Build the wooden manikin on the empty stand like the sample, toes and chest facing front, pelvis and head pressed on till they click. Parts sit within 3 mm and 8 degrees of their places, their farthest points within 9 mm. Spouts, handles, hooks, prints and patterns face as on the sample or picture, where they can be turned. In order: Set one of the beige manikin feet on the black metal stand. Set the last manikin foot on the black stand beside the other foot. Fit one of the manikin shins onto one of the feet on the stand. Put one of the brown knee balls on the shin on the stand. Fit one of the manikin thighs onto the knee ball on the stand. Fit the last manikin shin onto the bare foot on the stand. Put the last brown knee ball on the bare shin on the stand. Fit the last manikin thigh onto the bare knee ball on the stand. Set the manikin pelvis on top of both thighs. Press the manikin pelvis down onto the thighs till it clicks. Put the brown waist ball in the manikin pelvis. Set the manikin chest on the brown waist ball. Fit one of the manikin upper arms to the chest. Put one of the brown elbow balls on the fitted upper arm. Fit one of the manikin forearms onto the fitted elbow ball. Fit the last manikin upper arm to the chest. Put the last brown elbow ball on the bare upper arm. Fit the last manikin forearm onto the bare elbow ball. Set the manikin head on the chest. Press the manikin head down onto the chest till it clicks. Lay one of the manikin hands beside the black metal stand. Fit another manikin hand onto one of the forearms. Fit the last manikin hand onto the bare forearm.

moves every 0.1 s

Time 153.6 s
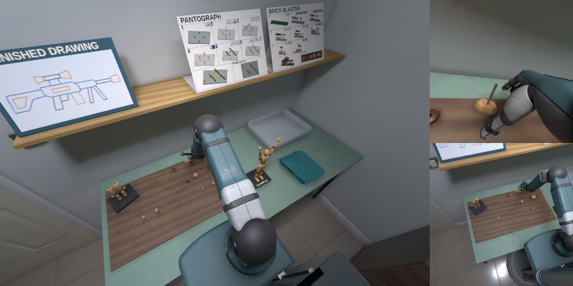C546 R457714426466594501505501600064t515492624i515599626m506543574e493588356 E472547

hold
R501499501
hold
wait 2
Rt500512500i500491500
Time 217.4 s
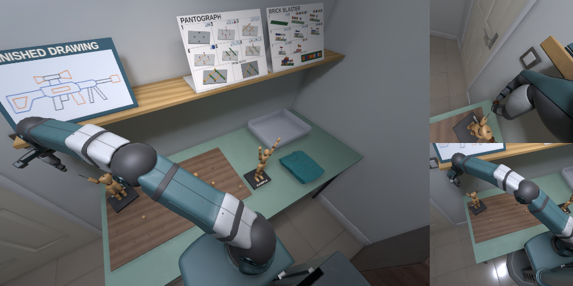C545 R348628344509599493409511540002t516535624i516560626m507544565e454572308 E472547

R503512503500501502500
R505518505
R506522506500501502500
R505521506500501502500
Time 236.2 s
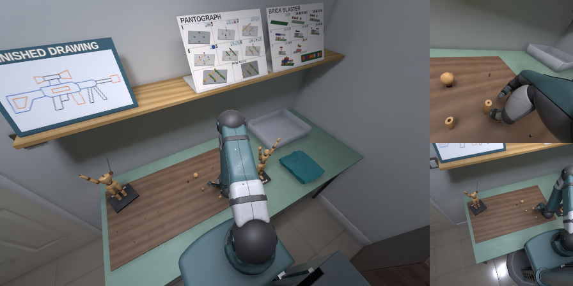C545 R502719380461591515537500593016t515525624i515569625m507544574e512587361 E472547

R488512500501496500500
R490511499500497500500
R493506499
hold
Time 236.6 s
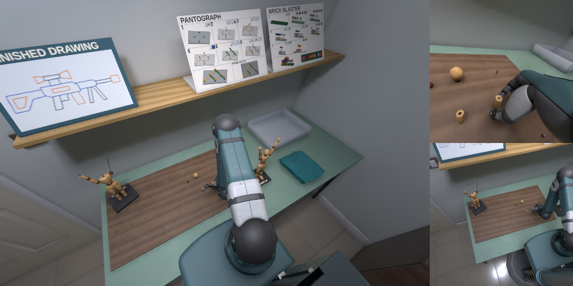C545 R497724379460591514532500595016t515525624i515569625m507544574e508592362 E472547

R500500500
hold
R500500500t500505500i500496500
hold
Ri500496500
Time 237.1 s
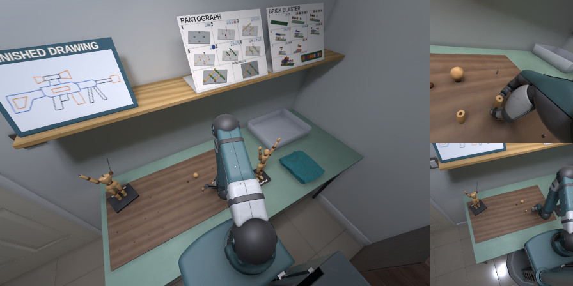C545 R497724379460591514532500595010t515529624i515565625m507544574e508592362 E472547

Rt500504500i500496500
Rt500504500i500496500
Ri500496500
Rt500504500i501495500
Rt500502499i500498499
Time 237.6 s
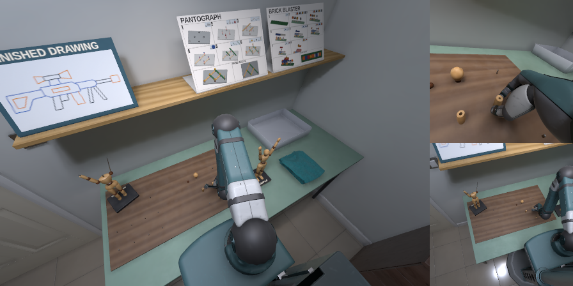C545 R497724379460591514532500595006t515532625i515562626m507544574e508592362 E472547

Rt501506498i501495498m500500498
Rt501510497i501491497m500500497
R500498500m500500497
R500490500i501491497m500500497
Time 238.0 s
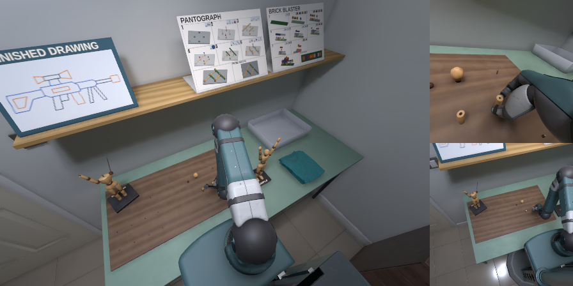C545 R497724379460591514532500595004t516533624i515561625m507544572e508591362 E472547

R498480500500499500500m500500497
R488474499500497501500m500500497
R477471499500495502500m500500497
R465470499499493502500
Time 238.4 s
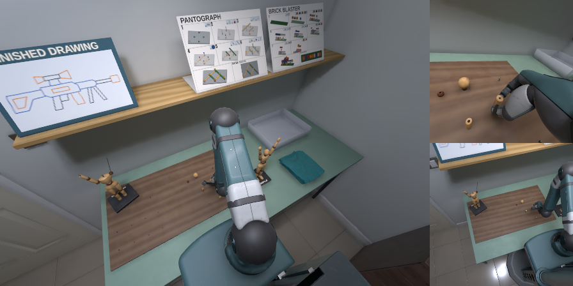C545 R492714379458590513529500596004t515533624i516561625m507544568e505581357 E472547

R457468499498492503500m500500497
R454468499498492503500
R453468499499492503500m500500497
R452468499499492503500
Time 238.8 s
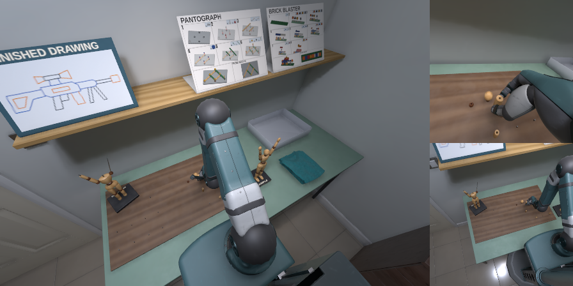C545 R476702379455589506519503598004t515533624i516561625m507544565e496566346 E472547

R452468499498492503500m500501498
R452468498498493503500
R452468498498493503500
R452468499498494503500
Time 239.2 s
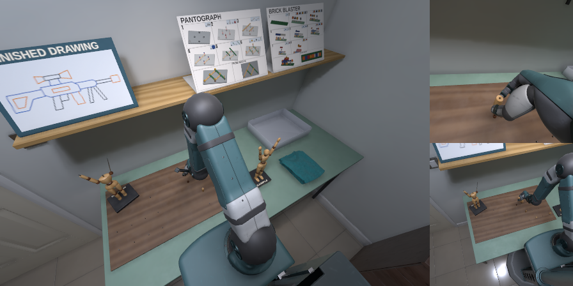C545 R454686378450587498507506600005t515533624i516561625m507545563e491555333 E472547

R452468499498494503500
R453468498498494503500
R453468498498495503500
R453468498498495503500
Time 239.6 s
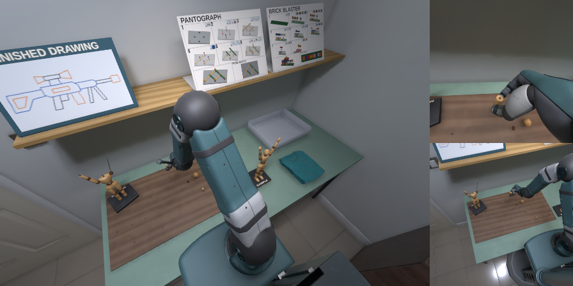C545 R434673378448585492499509600005t515533624i516561625m507545563e489548323 E472547

R452468498498496503500
R453468498498496502500
R453468498497496502500
R453468498497497502500
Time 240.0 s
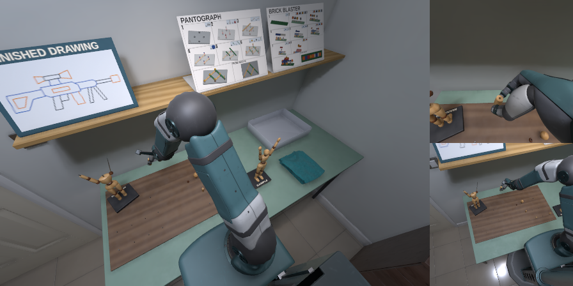C545 R414659377446583485492512599005t515533624i516561625m507545563e487546317 E472547

R453467499498497503500
R453467499498497503500
R453468498498498502500
R455470498497498502500
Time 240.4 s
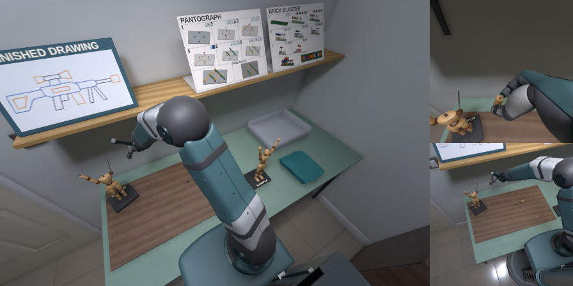C545 R396647377444581481488515598005t515533624i516561625m507545563e483546314 E472547

R458472498498498502500
R465476498498499502500
R474481499
R486490499
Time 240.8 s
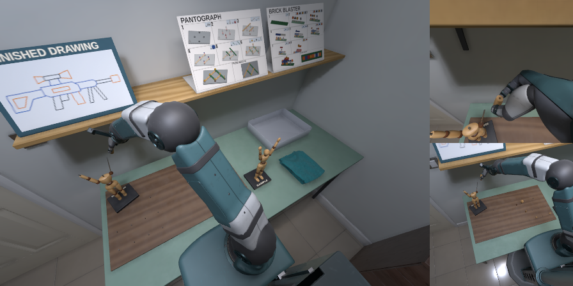C545 R379635376443579477486519597005t515533624i516561625m507545563e479549314 E472547

R495497500500500501500
hold
hold
R495504497499499500500
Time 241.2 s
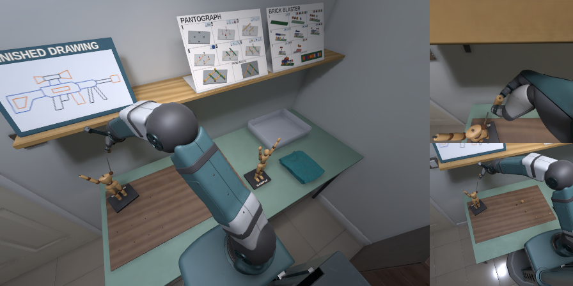C545 R378634376442578477486518597005t515533624i516561625m507545563e478549314 E472547

R490508494
R489510493499499500500
R492510494
R496507497
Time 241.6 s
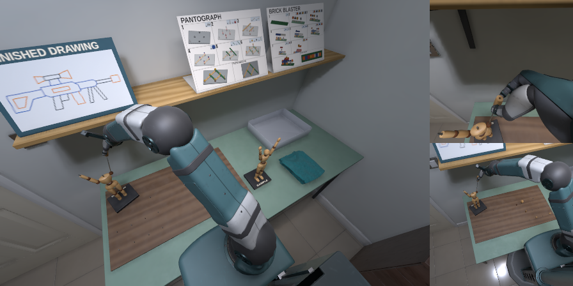C545 R374638373443578475484520597005t515533624i516561625m507545563e475552314 E472547

R499504499500500500500
R500503499
R500502499
R499503499
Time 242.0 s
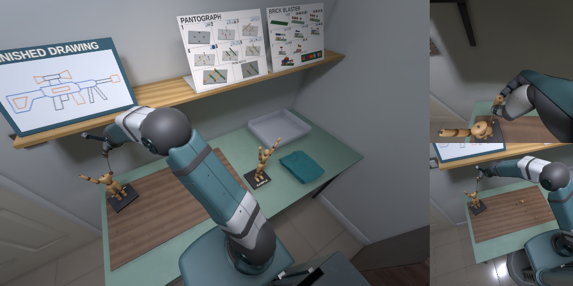C545 R373639373443578475484520597005t515533624i516561625m507545563e475552314 E472547

R499503500500500500500
R500503500
R500504499
hold
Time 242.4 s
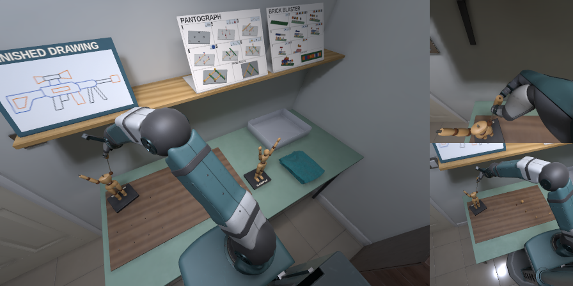C545 R373641372443578475484520597005t515533624i516561625m507545563e474553314 E472547

hold
R500500500
hold
R500502500
R498509498499500500500
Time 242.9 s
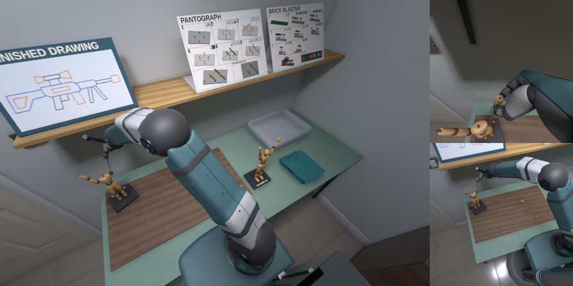C545 R373642372443578474484520597005t515533624i516561625m507545563e474553315 E472547

R497518496
R495527494
R494531493500499501500
R494533493
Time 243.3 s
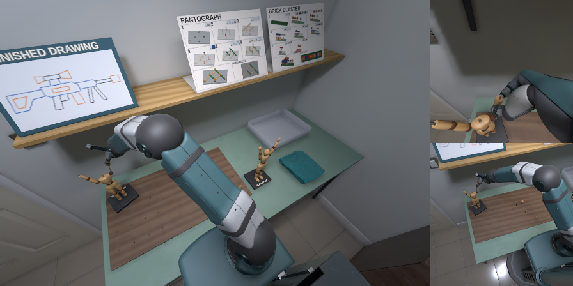C545 R371653370442577473483521596005t515533624i516561625m507545563e470558316 E472547

R495531493500498500500
R496525495
R497519496
R498510498500500501500
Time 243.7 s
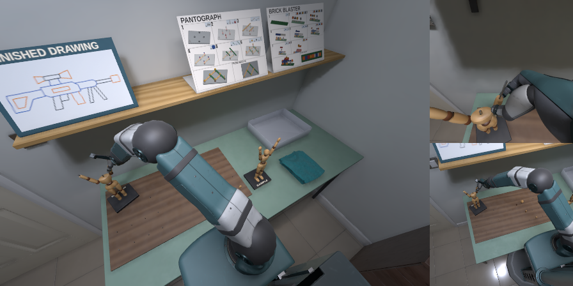C545 R369663367443577472482521596005t515533624i516561625m507545563e465563317 E472547

hold
hold
hold
Ri501492498
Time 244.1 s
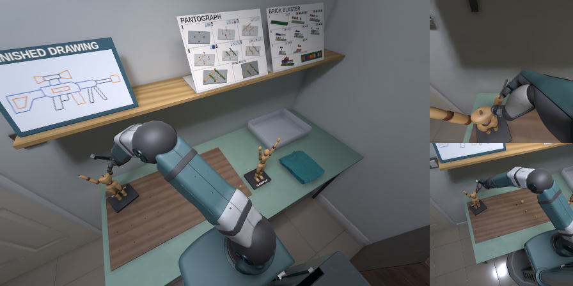C545 R369663367443577472482521596005t515533624i516561625m507545563e465564318 E472547

Rt500505499i500496499
Rt500499500i500501500
Rt500497500i500502500
Rt500495500i500504500
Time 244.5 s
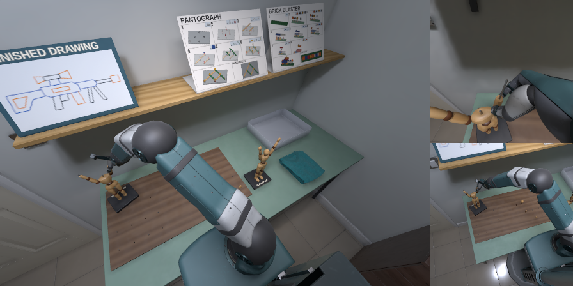C545 R369663367443577472482521596008t515531624i515563625m507545563e465564318 E472547

hold
Rt500497500i500502500m500500502
Rt500498500i500501500m500499506
Ri500501500m499498508
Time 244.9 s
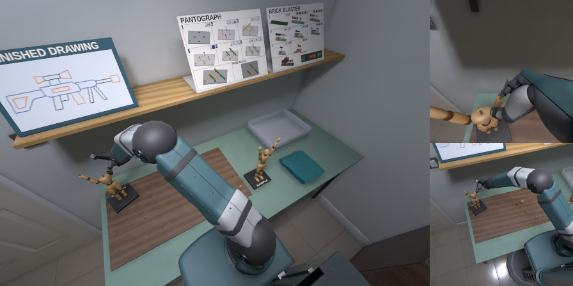C545 R369663367443577472482521596013t515527624i515566625m507544567e465564318 E472547

Ri500501500
Rt500499500m499500505
R504495501m500500502
R509486504500501500500m500500502
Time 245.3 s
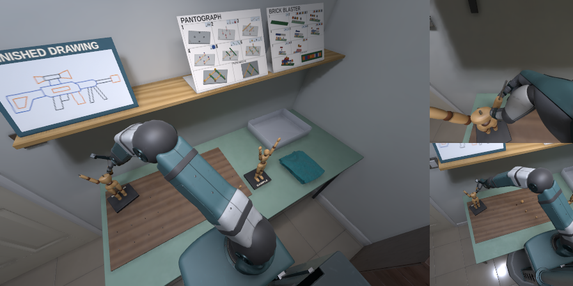C545 R369663368443577473482521596013t515527624i516567625m506543573e466563317 E472547

R517485506501501500500m500500502
R525493508502501499500
R533507509503500497500
R539520510503500496500
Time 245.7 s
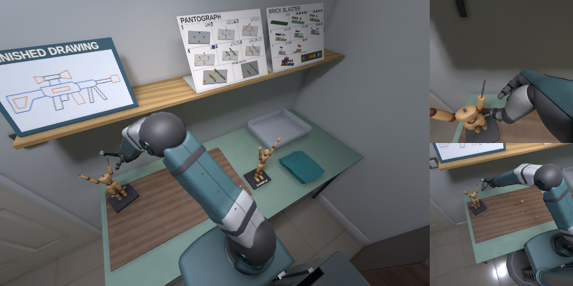C545 R381661371444579476483518597013t515526624i516567625m506543574e471558318 E472547

R544528510504500496500
R546530510504499495500
R546531510504499495500
R546531511504500495500
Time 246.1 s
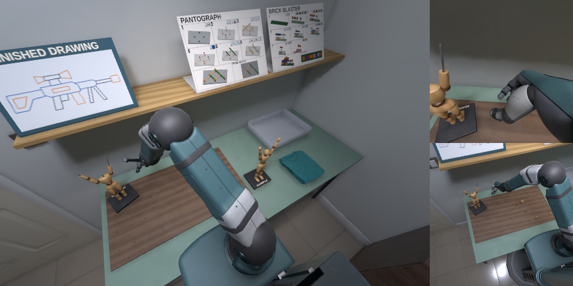C545 R401675375450584481484513598013t515526624i516567625m506543574e474558322 E472547

R546531511504500495500
R546530511504500495500
R546530511504500495500
R546530511503501494500
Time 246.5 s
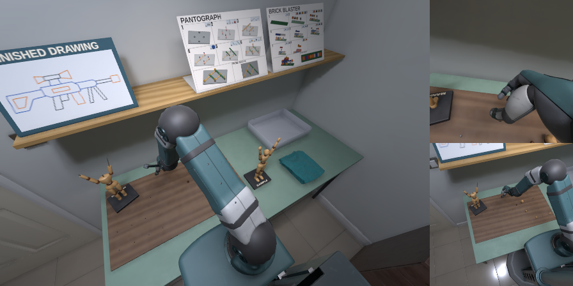C545 R420688380456589486485508599013t515526624i516567625m506543574e477561329 E472547

R546530511503501494500
R547531511503501495500
R547531511503502495500
R547531511503502494500
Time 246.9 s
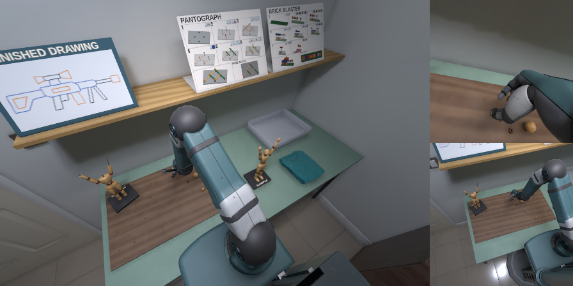C545 R440701384463592491488505599013t515526624i516567625m506543574e481567338 E472547

R545530511503502494500
R544529511502502495500
R539525509502502495500
R531519507501502496500
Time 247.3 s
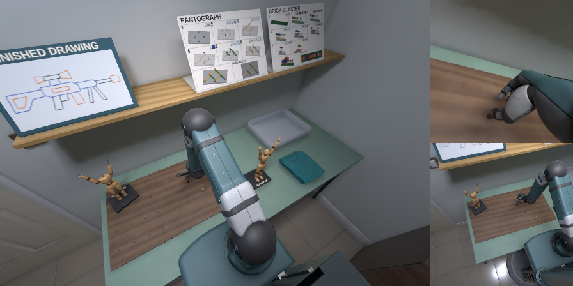C546 R457713388470595494491503600013t515526624i516567625m506543574e486576347 E472547

R520512505
R509505503501500499500
hold
R501500500500500500500
hold
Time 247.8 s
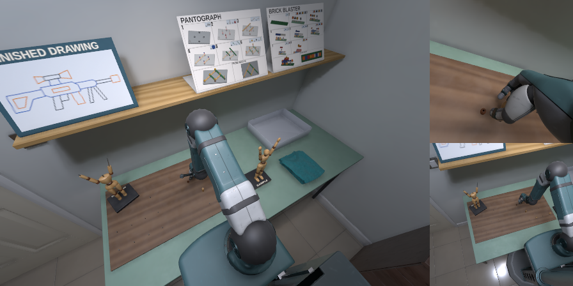C545 R460715389471596495491502600013t515526624i516567625m506543574e488578350 E472547

R499503500
R497509499500499500500
R495514497
R495516497500499500500
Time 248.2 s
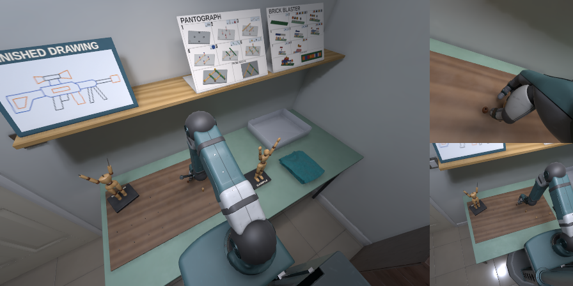C545 R459718389471596495490502600013t515526624i516567625m506543574e487581351 E472547

R495516497500498500500
R494516496
R494514496500499500500
R495512497500499500500
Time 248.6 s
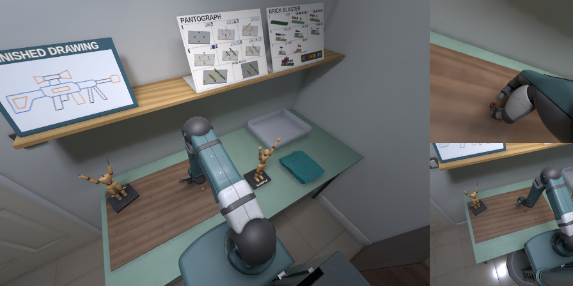C545 R457725387471596494488503599013t515526624i516567625m506543574e484588352 E472547

R497508498500499500500
R498504499
hold
hold
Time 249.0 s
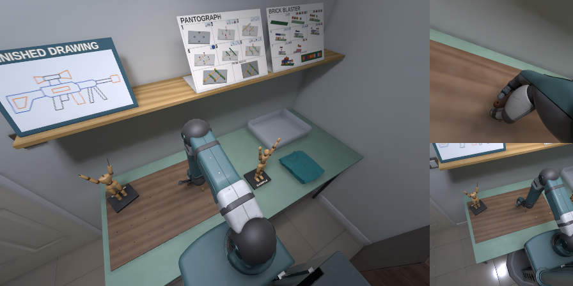C545 R456727387471596494487503599013t515526624i516567625m506543574e483590352 E472547

Rt500501500
Rt500505500i499496500
hold
Rt500504500i500496500
Rt500504500i501495500
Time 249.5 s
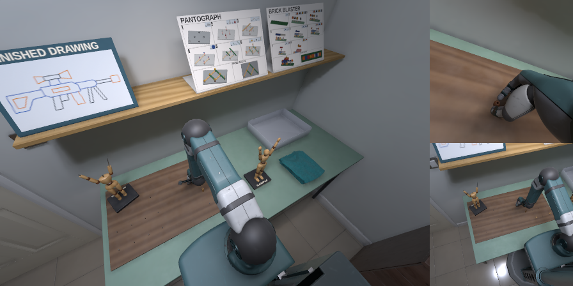C545 R456727387471596494487503599007t515531624i515564625m506543574e483590352 E472547

Ri501495500
Rt500504500i500495500
Rt500504500i500494500
Rt500499500i500497500
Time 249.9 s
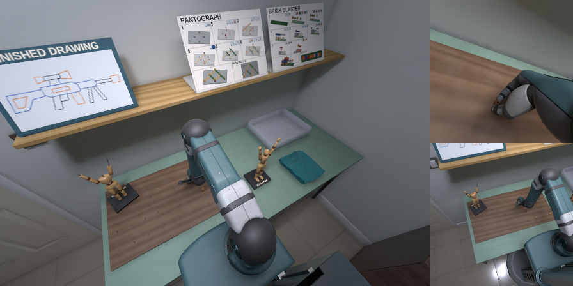C545 R456727387471596494487502599003t515534625i515561626m506543574e483590352 E472547

Rt500503499i501495498m500500499
Rt501507497i502491496m500500497
Rt501511496i502490496
Rt501509497i501493497m500500497
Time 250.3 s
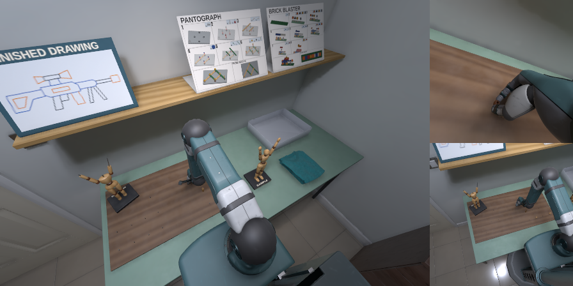C545 R456727387471596494487503599002t515534624i516559625m506543572e483590352 E472547

R500494500t501505499i500496499m500500497
R499484500t501504499i500497499m500500497
R492475499500499501500m500500497
R481470497499498502500m500500497
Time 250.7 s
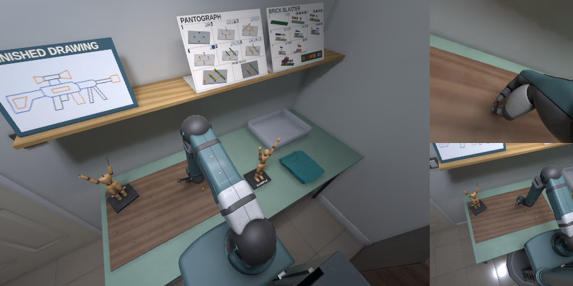C545 R453720386471595494487503599002t515534624i516560625m506544568e483584350 E472547

R472467496498498502500t500504499
R466464496497498503500
R464462495497498503500
R463462494497497503500
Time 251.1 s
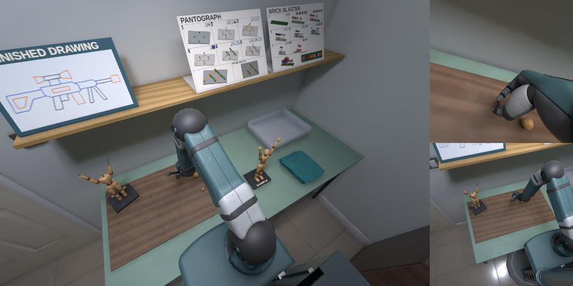C545 R439704384467594489483506598002t515534624i516560625m506544567e481572342 E472547

R463462494498497503500t501506499i501494499
R463463494497498503500t501507498i501493498m500501498
R463463495497499503500t501506499i501494499
R462462495497498503500t501506498i501494498
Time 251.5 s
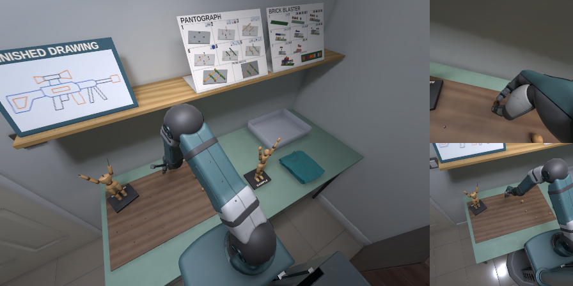C545 R424688382464592485481509598002t515534624i516559626m506545565e479562332 E472547

R462462494497498502500t501507498i501493498m500500498
R463462494497499502500
R463462495497499503500
R463462494497499503500t501509497i501492497
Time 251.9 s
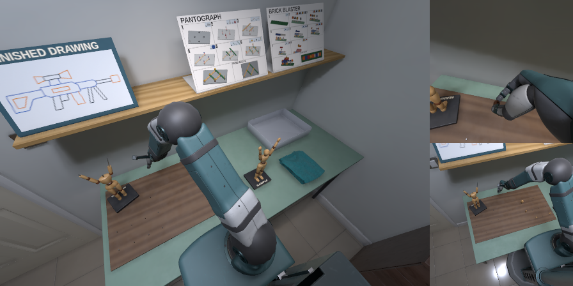C545 R408672380461590480479512597002t515535624i516559625m506545563e479556324 E472547

R463463494497499503500t501510497i501491497
R463462494497500503500
R463462494497500502500t501509497
R463463495497500502500m500501499
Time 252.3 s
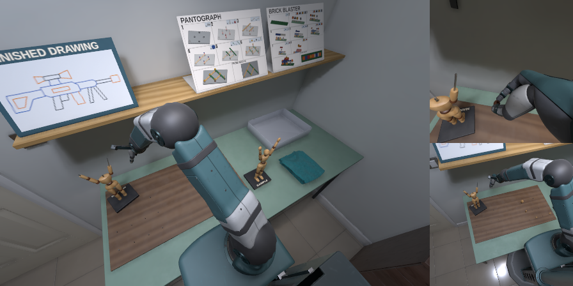C545 R393656377458588476478516596002t515535624i516559625m506545563e478553319 E472547

R464464495497500502500
R466465494497500502500
R471469495498500502500
R477476496498500502500
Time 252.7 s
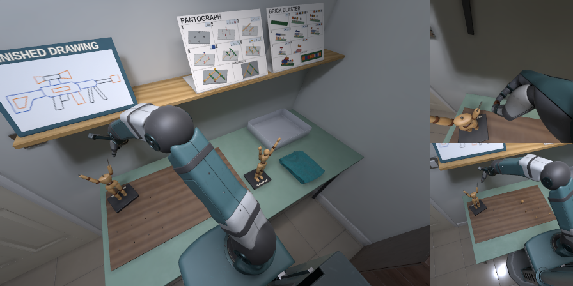C545 R379642375456586473477519596002t515535624i516559625m506546563e476553316 E472547

R485486498
R493494499t501506498i501494498
Rt501503499i501497499m500499501
Rm500499503
